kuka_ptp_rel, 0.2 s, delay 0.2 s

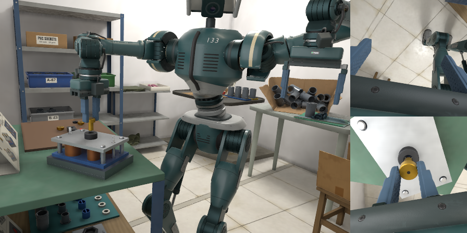R joints 92 35 -95 91 -89 87 -33, 501 -155 156, 0 -1 -100, -100 3 0, 27. L joints 30 115 -21 122 114 -88 21, 293 425 279, 0 0 -100, 0 -100 0, 110. Torso joints 380. Base. Camera 1037 505 361, -82 -53 -22, -55 83 5

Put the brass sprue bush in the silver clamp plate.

R: PTP_REL {A1 -1.34, A2 -0.26, A3 -0.53, A4 -0.39, A5 -1.09, A6 -1.29, A7 -0.05}
R: GRIP(0.0)
L: PTP_REL {A1 0.06, A2 0.03, A3 -0.06, A4 0.02, A5 0.01, A6 0.02, A7 -0.01}
